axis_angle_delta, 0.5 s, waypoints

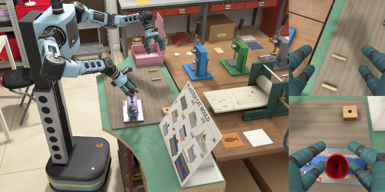R 479 -228 1004, 61 15 -78, 24 -97 0, 32, tips 18 -24 131, 19 24 131, -19 25 131, -19 -25 131. L 583 145 1069, 32 -48 -82, -83 -56 0, 75, tips 19 46 131, 19 -45 131, -19 -45 131, -19 45 131. Base. Camera 674 -1583 1903, -8 82 -57, 100 8 -2

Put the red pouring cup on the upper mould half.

right position: 0.0 0.0 -2.7; thumb: 0.0 0.0 0.0; index: 0.0 0.0 0.1; middle: 0.0 -1.7 -0.5; ring: 0.0 1.6 -0.4
left position: 0.0 0.0 0.0; thumb: 0.0 0.0 0.0; index: 0.0 0.0 0.0; middle: 0.0 0.0 0.0; ring: 0.0 0.0 0.0
base: 0.0 0.0 0.0
